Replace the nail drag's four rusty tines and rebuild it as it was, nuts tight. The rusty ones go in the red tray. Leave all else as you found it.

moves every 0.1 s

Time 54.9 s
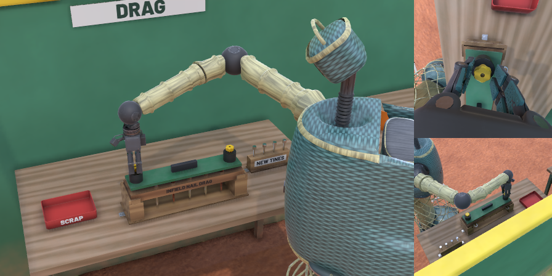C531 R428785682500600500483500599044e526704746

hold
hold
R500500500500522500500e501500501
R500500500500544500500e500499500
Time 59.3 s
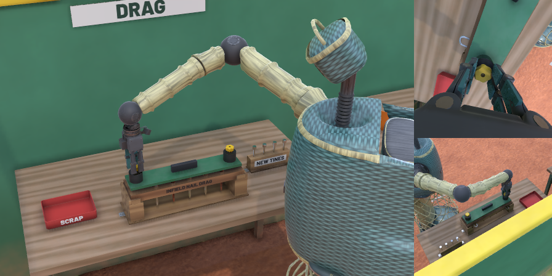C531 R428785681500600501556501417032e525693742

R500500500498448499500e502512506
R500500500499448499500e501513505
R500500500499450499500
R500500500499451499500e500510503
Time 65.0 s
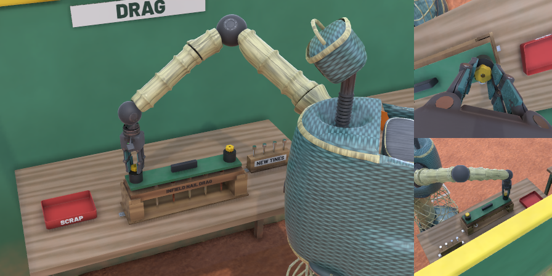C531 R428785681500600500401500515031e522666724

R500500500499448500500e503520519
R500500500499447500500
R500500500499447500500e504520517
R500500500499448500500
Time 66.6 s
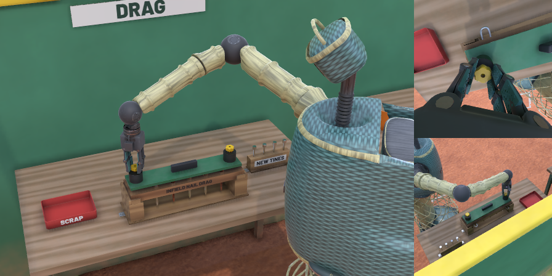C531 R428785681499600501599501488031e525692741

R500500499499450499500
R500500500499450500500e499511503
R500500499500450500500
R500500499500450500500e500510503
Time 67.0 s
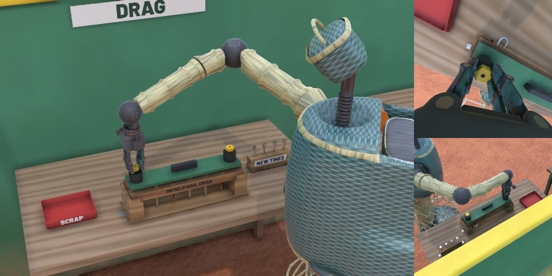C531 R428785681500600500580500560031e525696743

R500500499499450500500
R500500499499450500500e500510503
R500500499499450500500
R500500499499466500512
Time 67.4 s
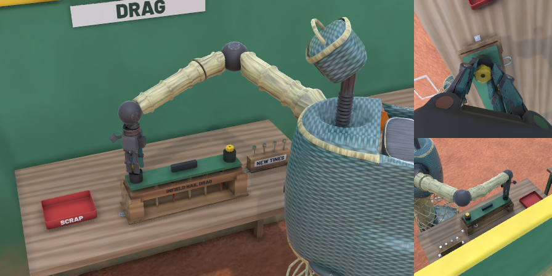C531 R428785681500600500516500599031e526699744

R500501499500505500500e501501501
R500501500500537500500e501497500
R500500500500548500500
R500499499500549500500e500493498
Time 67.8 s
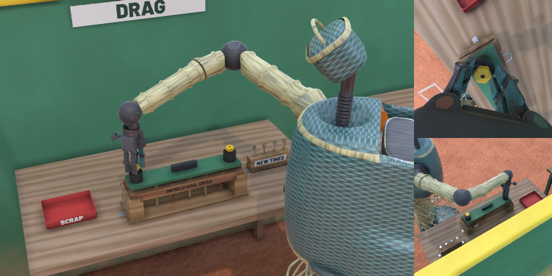C531 R428785682500600500550500587044e526697744

R500499499500550500500
R500500500500551500500e500492497
R500499500500552500500
R501500499500552499500e499491496
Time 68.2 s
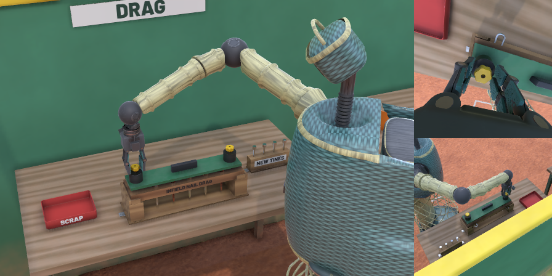C531 R428785682500600500597500526044e525694742

R500499499500551499500e499493497
R500500500501552500500
R500500500501552500500e499489495
R500499499500551500500e498485492
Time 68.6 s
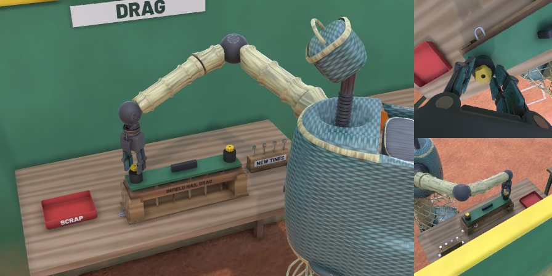C531 R428785681500600500586500449044e525690740

R500499499500551500500e497473485
R500499500501552499500
R501499500501552499500e498482489
R500500500500552500500
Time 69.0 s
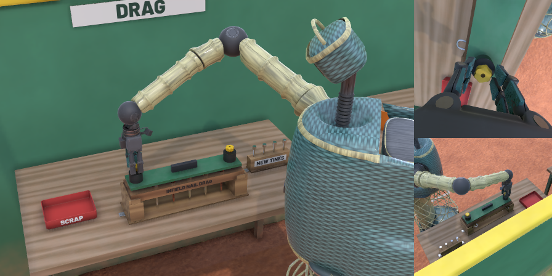C531 R428785681500600500525500403044e524680735

R500500500500552500500e499485490
R500499499500551500500
R500499499501551500500e498484488
R500499499501553499500
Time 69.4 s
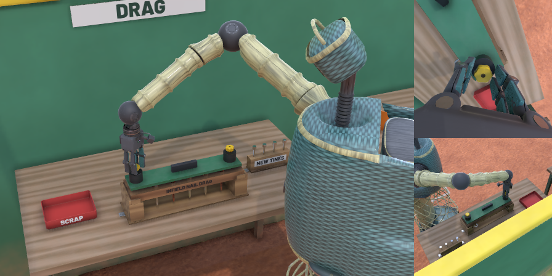C531 R428785681500600500448500415044e523672729

R501500500500554499500e497483484
R500500500500555500500e498483484
R500500500501554500500e497482482
R500499500501554500500
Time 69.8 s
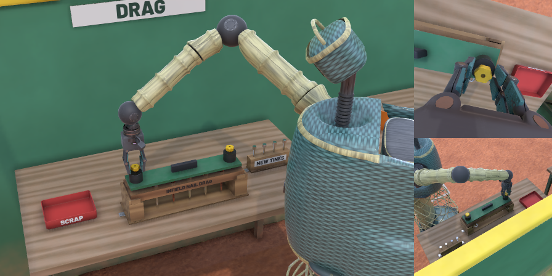C531 R428785681500600500402500481044e521665722

R500499499501554500500e496480477
R500499499500554500500
R500500500500541500460
R500500500500499500460e500501502
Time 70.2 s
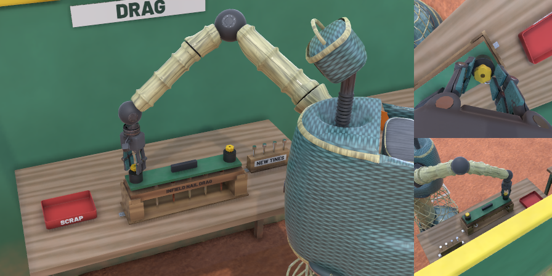C531 R428785681500600500415500553040e519656711

R500500500500461500460e504516522
R500500501499447500500
R500500501499445500500e505521525
R500500500500445500500e505522525
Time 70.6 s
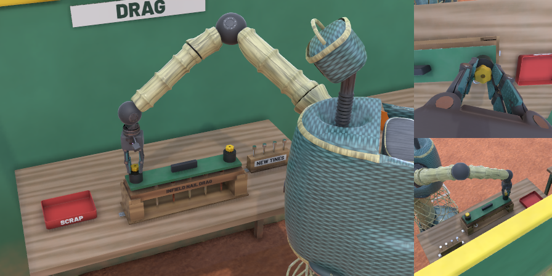C531 R428785681500600500401500487032e521664721

R500500500500445500500
R500500500499445500500e504520520
R500500500499446500500
R500500500499447500500e504520517
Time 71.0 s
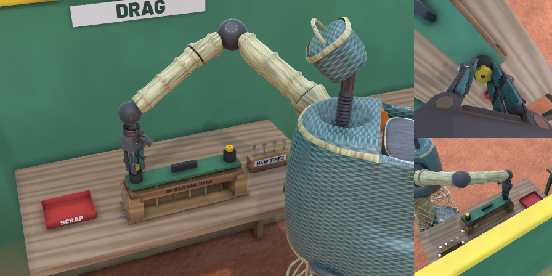C531 R428785681500600501443501418031e522672729

R500500500499448500500
R500500500499448500500e503518514
R500500500498448500500
R500500500498448500500e502518512
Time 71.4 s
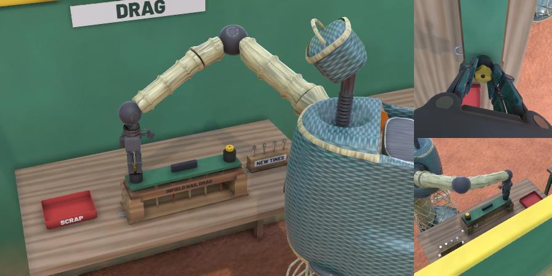C531 R428785681500600501519501402031e524679734

R500500500498448500500
R500500500498448500500e502516510
R500500499499449499500e501517509
R500500499499449499500
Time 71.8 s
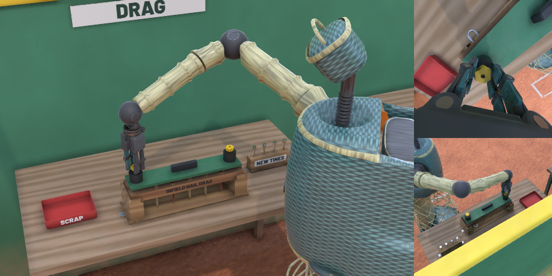C531 R428785681499600501583501445031e525685738

R500500499499448499500e501514507
R500500499499448499500
R500500499499448499500e500513505
R500500499499448499500
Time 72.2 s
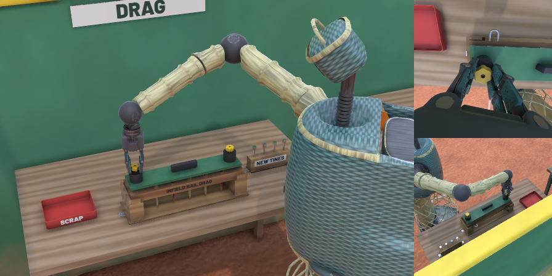C531 R428785681499600500598501521031e525691741

R500500499499449499500e500512504
R500500499500448500500
R500500499500448500500e500511504
R500500499500449500500
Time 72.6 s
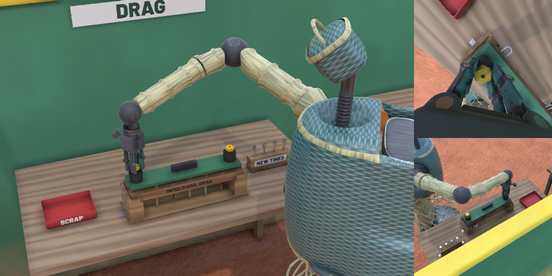C531 R428785681500600500554500584031e525695743

R501500500499448500500e501510504
R501499500499456500500
R500496500500476500500
R500494499
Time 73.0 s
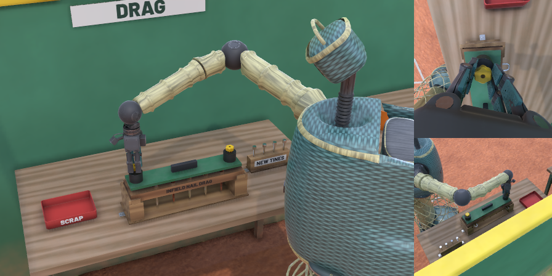C531 R428784682500600500496500600031e526697744

hold
hold
hold
R500489500e503498502
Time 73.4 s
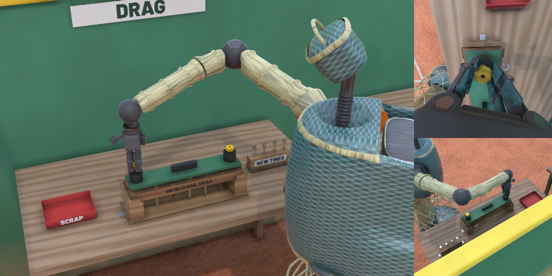C531 R428784681500600500496500600031e526697744

R500478502500501500500e505493502
R500472513500505500500e510489505
R500474528500511500500e514490509
R499484546500518500500e519495514
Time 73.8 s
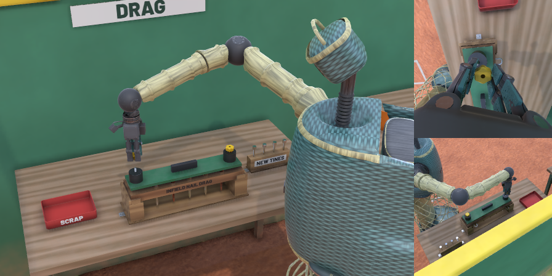C531 R428773688500600500504500600031e530693746

R498495560500524500500e521502517
R498503565500527500500e519505516
R497508564501529500500e517506514
R498520557501532500500e512509511
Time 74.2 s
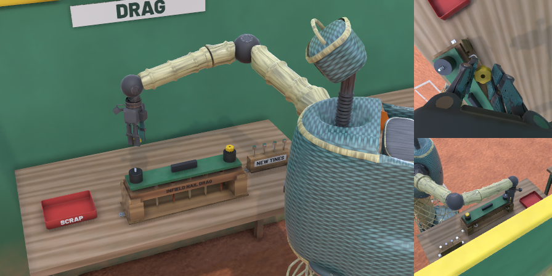C531 R427773715500600499543501590031e539695753

R499535549501534500500e507515509
R498549534501533500500e500520505
R499560520501532500500e493523501
R499565507501529500500e489525498
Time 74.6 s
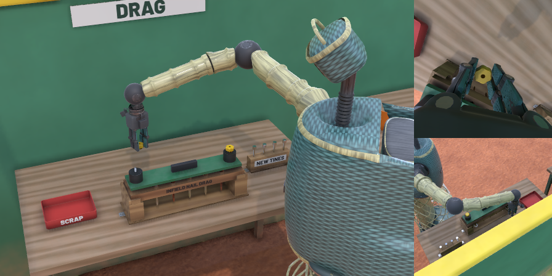C531 R427794732500600500582500557031e539703756

R500565500501527500500e489526497
R501564498501526500500e489527496
R500561498500524501500e489525495
R500549497500518501500e490521495
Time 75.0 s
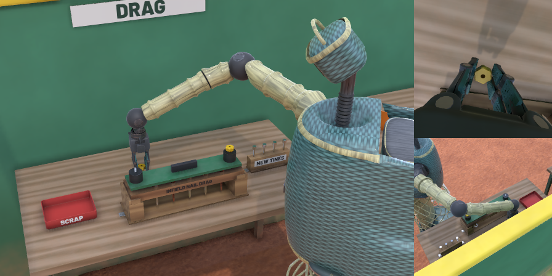C531 R427822733501600500598500521031e534715754

R500534497500512501500e492516496
R500522498e494512497
R500515498500501500516e498507498
R500508499e499505499
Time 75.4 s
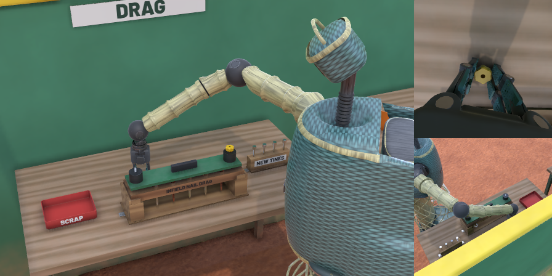C531 R427833732500600500599500510033e531721752

R500502499
hold
hold
hold
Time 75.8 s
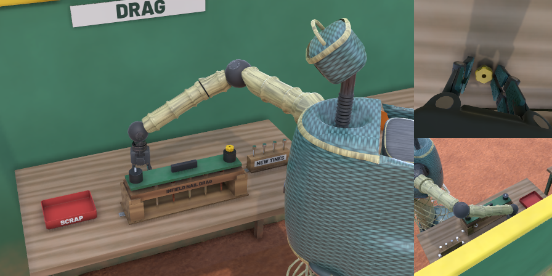C531 R427834732500600500599500510048e531721752

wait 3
R500499499
hold
hold
R500491499500502500500
R500479499501505500500
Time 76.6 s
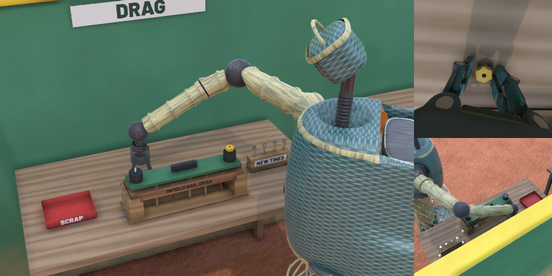C531 R427833732500600499600500509048e531720752

R500461499501508500500e508479504
R501446499500512500500e512473506
R500436500500514500500e513468505
R500434499500515499500e512469503
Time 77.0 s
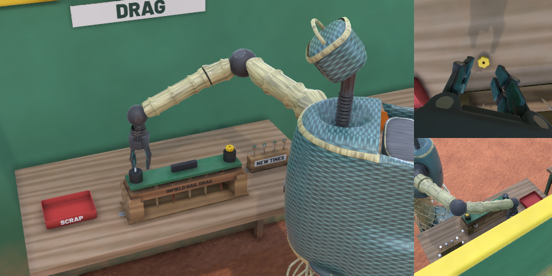C531 R427811732499600500600501492048e536709754

R500434494500516499500e510468500
R500436486500517500500e507467497
R501444471500518499500e503468493
R501455455500519499528e495471488
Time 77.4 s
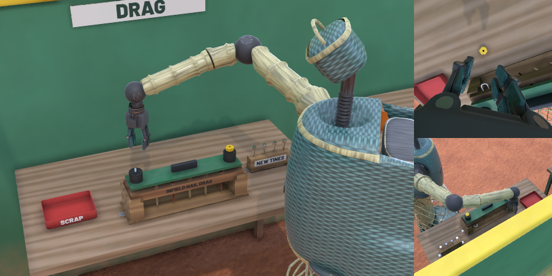C531 R427784725499600500594501467048e539694753

R501472442500519499500e488477484
R502487436500517499500e483482481
R502496433500516499500e480486479
R502502435500516500500e478488477
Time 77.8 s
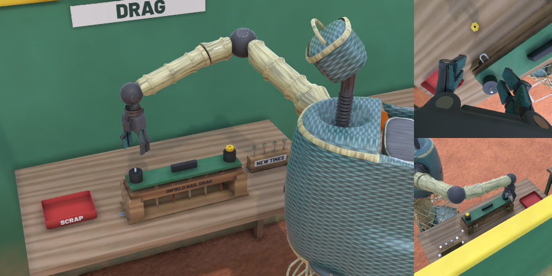C531 R428776698500600501582501443076e533686745

R502517448499516500500e478497480
R502532463499515500500e480507485
R501537481499511500500e485513492
R500533495499506500500e490514497
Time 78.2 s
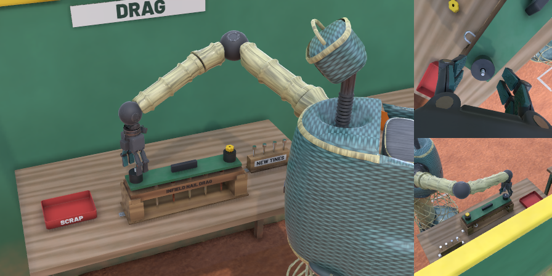C531 R428787681500600500568501426076e524687738

R500524500e495511500
R501516500e496509500
R500509500500500500500e498505500
R500504500500500500460e499503500
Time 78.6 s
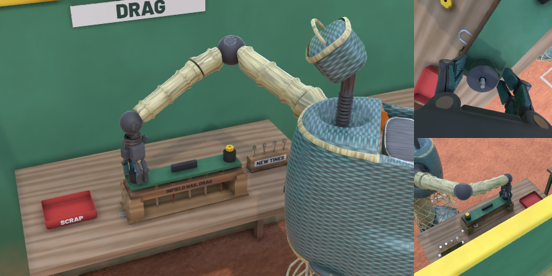C531 R428795681500600500566500425076e522690738

R500502499500500500460
R500500499500500500460
R500499500500500500460
R500499500500500500490
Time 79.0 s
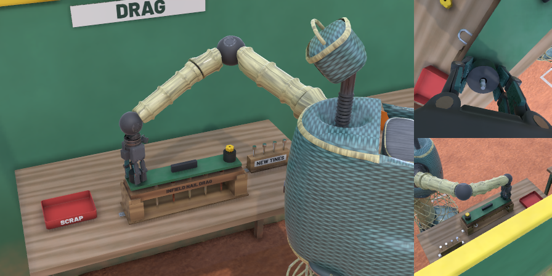C531 R428796681500600500566500425051e522691738

R500499500500500500490
R500499500500500500490
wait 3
R500493499
R500486499
R500479499
R501474499
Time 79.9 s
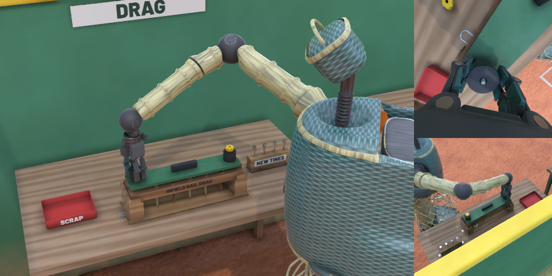C531 R428792681500600500566500425051e523688738

R501476499e505492502
R500482500
R500490500
hold
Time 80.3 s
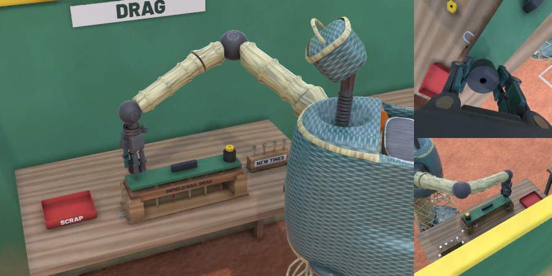C531 R428784681500600500566500425051e525685738

hold
hold
R500494500
R500488500
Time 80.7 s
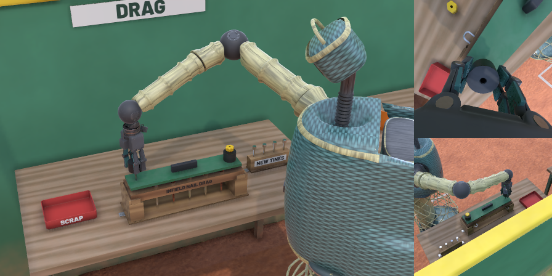C531 R428783681500600500566500425051e525685738

R501480499
R500474501
R493470511e506493502
R485470523
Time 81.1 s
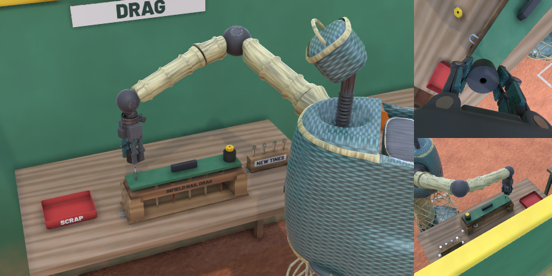C531 R426772685500600500566500425051e527681739

R476482539
R469494550e496512502
R467503554e492519501
R467509554e489519498
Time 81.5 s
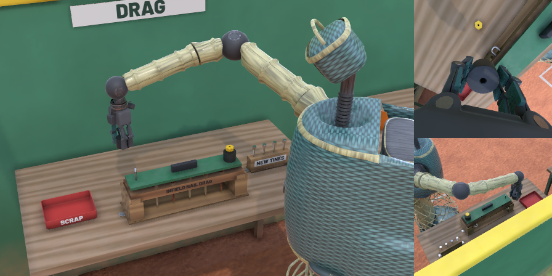C531 R413771707501600499566499425051e526686739

R471522548e486524497
R476537539e484530496
R484552525e486533497
R492560512e488533498
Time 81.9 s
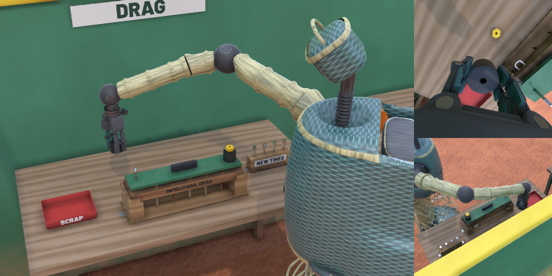C531 R404790722501600500566499425051e519699738

R498563503e490532498
R500564499e489533496
R501563498e490532495
R501559498500500501500e492530495
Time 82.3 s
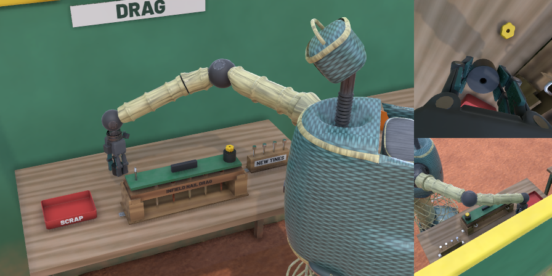C531 R403819723501600500566500425051e514714736

R501546498
R501532498
R501520498e498513498
R501515498500500500524e499513499
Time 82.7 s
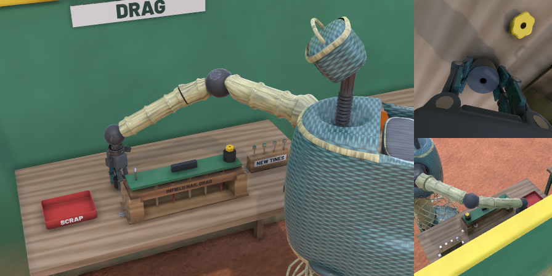C531 R403833723500600500566500425051e511723734

R500507498e498506498
Re499501499
R500498499
hold
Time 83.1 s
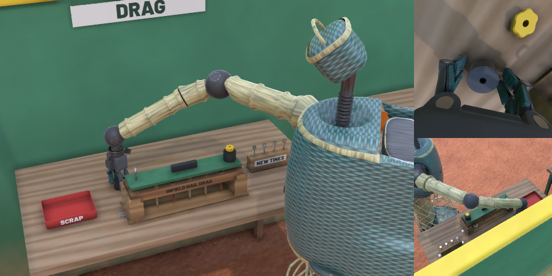C531 R403834723500600500566500425075e511725733

hold
hold
hold
R500492500500503500500
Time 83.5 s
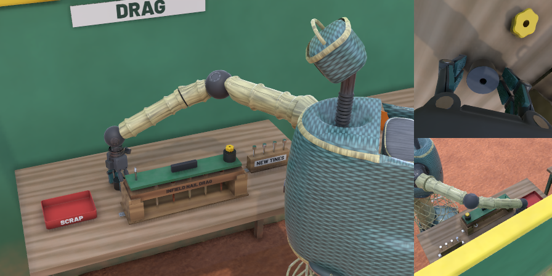C531 R403834723500600500566500424075e511725734

R500482500500508500500
R500466499501515500500
R501453499501521500500e507472506
R500442500500525500500
